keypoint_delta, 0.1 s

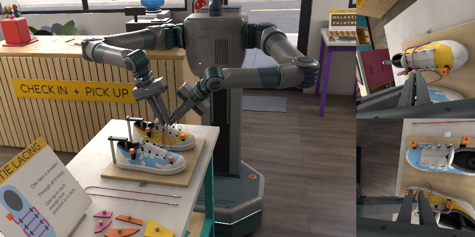R -85 591 1205, 35 93 -9, -90 36 24, 14. L -65 602 1230, -65 72 23, 69 69 -20, 5. Base. Camera 1574, -3 43 90, 100 6 0

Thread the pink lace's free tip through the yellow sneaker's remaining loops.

R503507502500500498500500497 L500500500497496501504503499 B500500500
